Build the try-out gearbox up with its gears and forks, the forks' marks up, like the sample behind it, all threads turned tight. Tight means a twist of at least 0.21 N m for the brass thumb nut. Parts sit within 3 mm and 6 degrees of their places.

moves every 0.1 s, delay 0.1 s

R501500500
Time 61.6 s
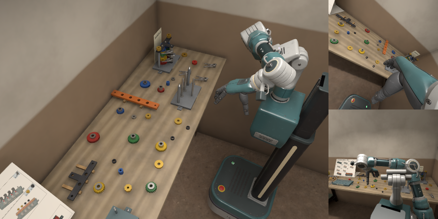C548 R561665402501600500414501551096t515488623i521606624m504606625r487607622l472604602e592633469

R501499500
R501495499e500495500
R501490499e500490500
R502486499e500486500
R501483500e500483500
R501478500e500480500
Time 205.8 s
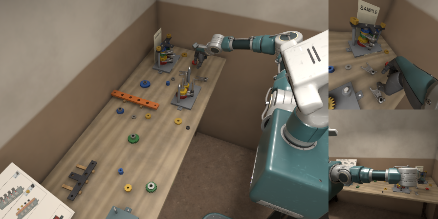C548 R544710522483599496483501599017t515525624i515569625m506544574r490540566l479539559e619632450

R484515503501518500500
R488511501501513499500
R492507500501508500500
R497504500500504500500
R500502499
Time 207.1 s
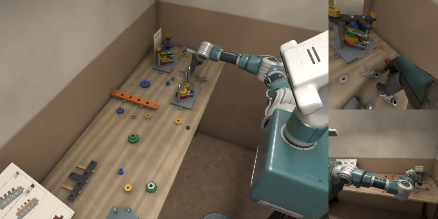C548 R539717524483599501510500600019t515523624i515570625m506544574r490540566l478539559e611660448

R490518509
R495519505
R499515501
R501511499
hold
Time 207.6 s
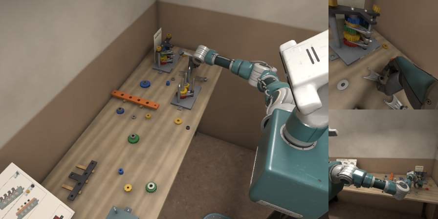C548 R535726529482598502510500599019t515523624i515570625m506544574r490540566l478539559e603667447

R501501498
hold
Rt500505500i500496500
hold
Ri500495500
Rt500503500i500495500
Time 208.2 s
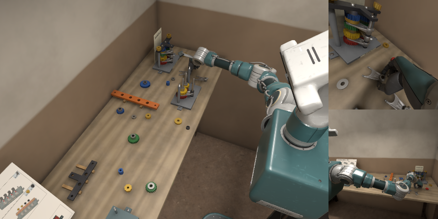C548 R535727529482598502510500599014t515527624i515568625m506544574r490540566l478539559e603668446

Rt500503500i500495500
Rt500503500i501495500
Rt500499500i500499500
Rt500504499i501495498m500500499r500500499
Rt500509498i501491497m500500497r500500497l501500498
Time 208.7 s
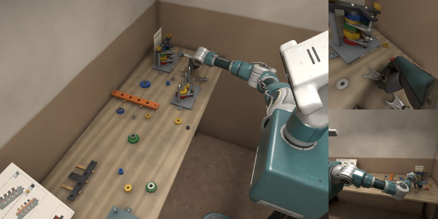C548 R535727529482598502510500599010t515529624i515563626m506544574r490540566l478539559e603668446

Rt501512497i502489497
Rm500500497r500500497l501501497
Rt501512497i501489497m500500497r500500497
Rm500500497r500500497l501500498
Rm500500497r500500497l500500498
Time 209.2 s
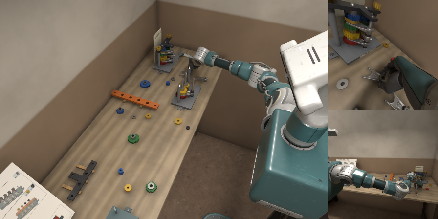C548 R535727529482598502510500599008t515530624i516562625m506544570r490540562l479540556e603668446

Rt502512497m500500497r500500497l500500498
R501493498
R501481498m500500497r500501498l500501498
R501467499
R500455498
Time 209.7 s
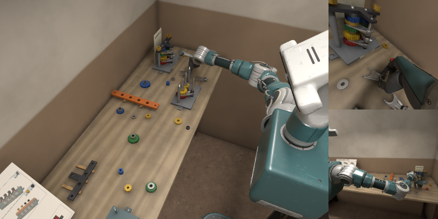C548 R535724529483598502510500599007t515531624i515562625m507544566r490540558l479540553e604666447

R500449498t501513496i502487496m500501498r500501499l500501498
R501448498t501514495i502486495
R501448497t502515495i503485495r499501499
R501448494500501500500r499501499
R501459480500508502500e509482503
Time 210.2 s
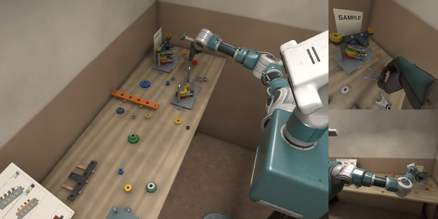C548 R535700528482598502510499599007t515531624i515562625m507545563r490542557l478542551e607657450

R501478457500518506500
R502493440501524507500
R502498433502526508500
R501499434503526508500
R501501437503526507500
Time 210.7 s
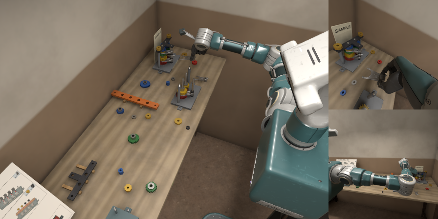C548 R535688507476596512540499592007t515531624i516562625m507545563r490542556l478542551e616647450

R501501445503523506500
R500501454502519505500
R500500466501514503500e487519498
R500501477501509502500e491507500
R500501487501505501500e496500501
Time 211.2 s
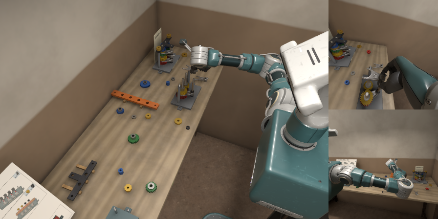C548 R536688482473593527571500571007t515531624i516562625m507545563r490542556l478542551e611657449

R500503494e499499501
R500503497
R500503498
R500502499
R500502499
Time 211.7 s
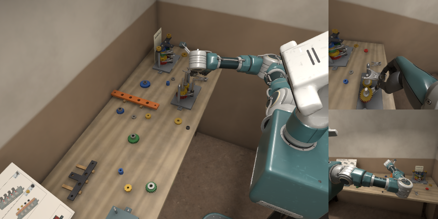C548 R536689479474592529574500567007t515531624i516562625m507545563r490542556l478542551e610657449

hold
R501500498t503514496i501485495r500501499
R501500498
hold
hold
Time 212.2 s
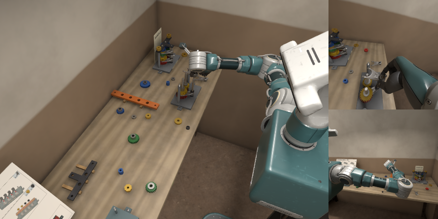C548 R536690479474592529574500567007t516531624i515562625m507545563r490543556l478542550e610657449

hold
R500500498501501500500
R500501498502502500500
R500501498502503500500e497497501
R500501498503503500500e497490503
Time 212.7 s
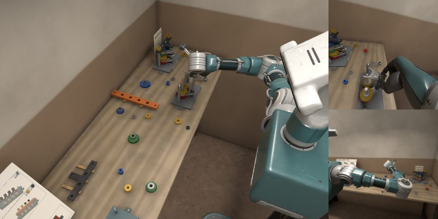C548 R536691479475592531575499566007t517531624i515562625m507545563r490543556l478542550e610658449

R500501498503503499500e497489504
R501501498502502499500e498491503
R501502498501502500500e499493502
R501502498e501498500
R500502498500500500500e501500500
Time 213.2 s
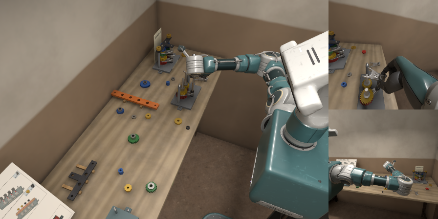C548 R536692479477591535578496562007t517531624i515562625m507545563r490543556l478542550e608654450

R500502498
R500502499
R501502499
R501503498t500514496
R501503498
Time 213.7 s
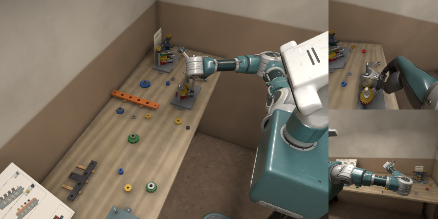C548 R536694479477591535578496563007t517531624i515562625m507545563r490543556l478542550e608654450

R500502498
hold
hold
hold
R500510498
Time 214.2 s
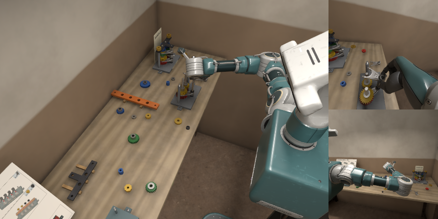C548 R536695479477591535578496563007t516531624i515562625m507545563r490543556l478542550e608655450

R500522498
R500532498
R500535498
R500530498
R501521497501499500500
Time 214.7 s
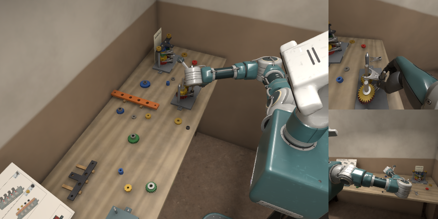C548 R536708479477591535578496563007t516531624i515562625m507545563r490543556l478542550e608659449

R501510497501495500500
R501504498500492500500
R501500498500498500500
R500500497500506500500
R499500497500511500500
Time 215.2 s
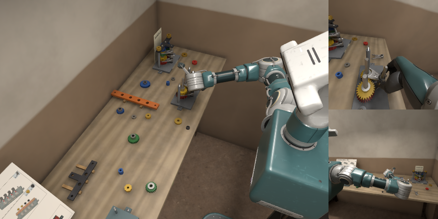C548 R536713479476591535575495566007t516531624i515562625m507545563r490543556l478542550e610660448

R500500498500510500500
R500500498500502500500
R501500498500494500500
R501500498500489500500
R501500498500490500500
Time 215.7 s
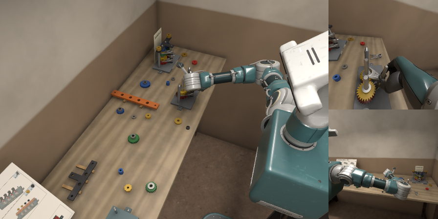C548 R536713479477591536578495563007t517531624i515562625m507545563r490543556l478542550e607663448

R500500498500497500500
R499500498499506501500
R499501497499511501500
R500501497500511500500
R500501498500503500500
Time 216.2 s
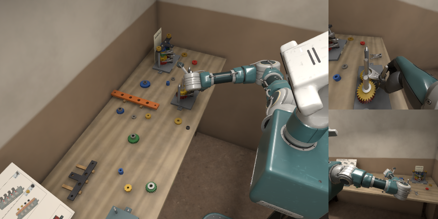C548 R536713479478591536580496560007t516532624i515562625m507545563r490543556l478542550e608663448

R500502498500495500500
R501503498500493500500
R501504498t500510497i502488496
Rt499503499i501496499
Rt499500500i500501500
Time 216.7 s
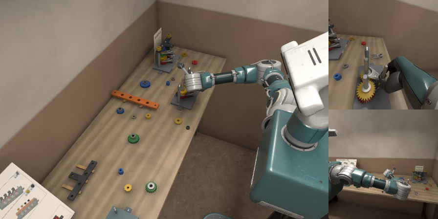C548 R536714479476590536578495563007t517531624i515562625m507545563r490543556l478542550e608662448

R500503498t499499500i500501500
Rt499498500i499501500
Rt499497500i499501500
Rt499494500i499506500m500500502r500499501l500499501
Ri500506499m500500504r500499502l501497503
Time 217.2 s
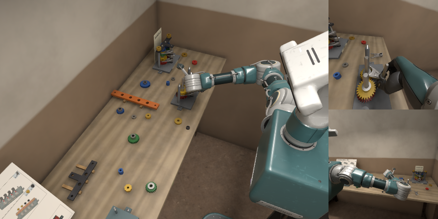C548 R536715479477591535577495563012t516528624i515566626m507545563r490543556l478542550e608663447

Ri500506499m500500505r500498506l500499504
Rm500498508r500499504l500499503
Ri500500501m500499507l501499506
Rr500498503l501499504
Ri500498500r500498503l501500504
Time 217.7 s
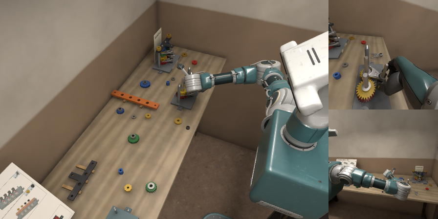C548 R536715479477591535577495563019t515524624i515572626m507543573r490541561l479539557e608663447

Rm500500501r500499503
hold
Rr500501502
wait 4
R500495499
R500491499500501500500t500501500i500498500
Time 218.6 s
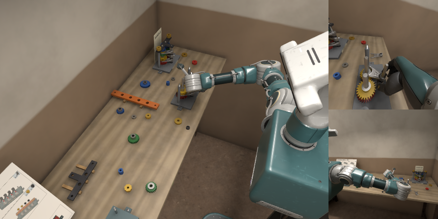C548 R536715479477591535577495563018t515524624i515571625m507543574r490540566l479539560e608663447

Rt500504500i500496500
Ri500496500
Ri500495500
Rt499503500i500495500
Ri500495500
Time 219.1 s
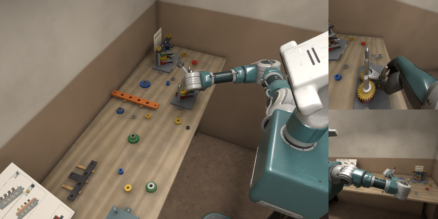C548 R536713479477591535578496562012t515528624i515566625m507543574r490540566l479539560e608662448

Rt500503500i500497500
Rt500503501i500501500
Rt500499500i500498499
Rt500504499i501492498m500500499l500500499
Rt500505498i501490498m500500497r500500497l500500497
hold
Rt500506498m500500497r500500497l501500497
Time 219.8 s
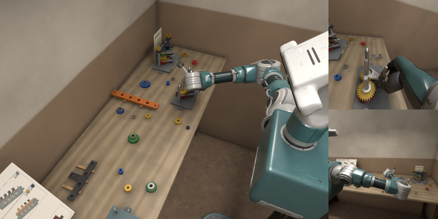C548 R536713479477591535578495562008t515530624i515563625m507544572r490540564l479539558e608662448

Rt501507498m500500497r500500497l501501498
Rt501509498i502490497m500500497l501501498
Rt501510497i502488496m500500497r500500497l500500498
Rt501511497i502487496m500500497l500500498
R500498499500498500500t501513496i502485495m500500497r500501497l500500498
R500497499500493500500i503484495m500500497l500501498e508485503
R501496498500489500500m500500497
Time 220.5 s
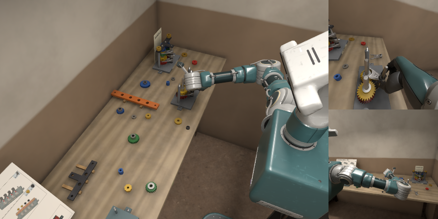C548 R536713479477591535577495563007t515531624i515562625m507544566r490540559l479540553e608662448

R501497498500497500500m500501498r500501499l500501499
R500499498500508500500
R498499498500515500500
R499500498500515500500r499501499l500501499
R500500498500504500500
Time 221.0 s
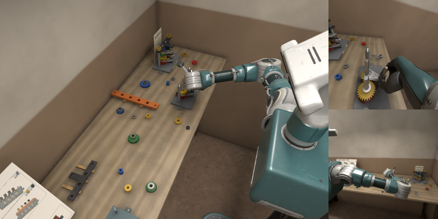C548 R535712479478591536579495561006t515532624i517561626m507545563r490541557l478541552e607662448

R501500498500492500500
R502499499500485500500
R502499499500485500500
R500499498500496501500
R499500498500509501500
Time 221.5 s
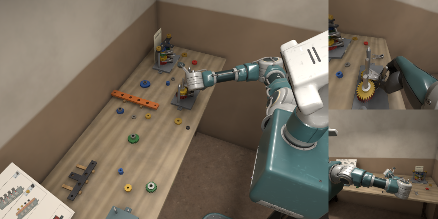C548 R536712479474591533572495569006t516532624i517561626m507545563r490542556l478542551e610658448

R499500498500516500500
R499500498500515500500
R500500498500503500500
R501500498500491500500
R502500498500485500500
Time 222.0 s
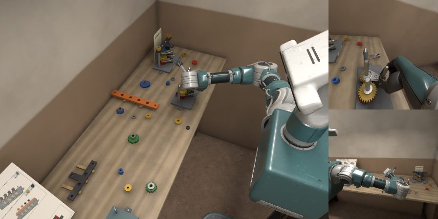C548 R535713479479591536582496557006t515533623i517562626m507545563r490542556l478542551e606664447

R501499498500486500500
R500499498500496500500
R500500498500508500500
R499500498500516500500
R499500498500515500500
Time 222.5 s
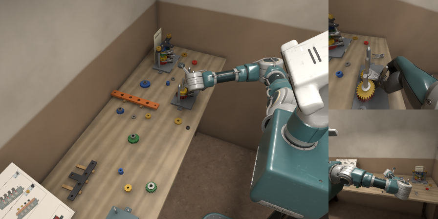C548 R536713479475591534575496566006t517532623i517561626m507545563r490542556l478542551e609661448

R500500498500504500500
R501500498500493500500t502511497i501485494r500501500
R502501498500491500500
R501502498t502508498i501488496
Rt500503499i501496499
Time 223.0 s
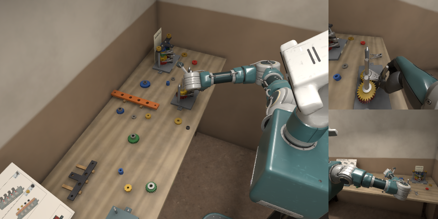C548 R536713479477591535578496563005t516532623i516561625m507545563r490543556l478542551e608663447

Rt499500500i501501501r500499500
Rt499499500i501501500
Rt499498500i500501500
Rt499497500i500501500
Rt499494500i500506500m500500502r500500501l500499501
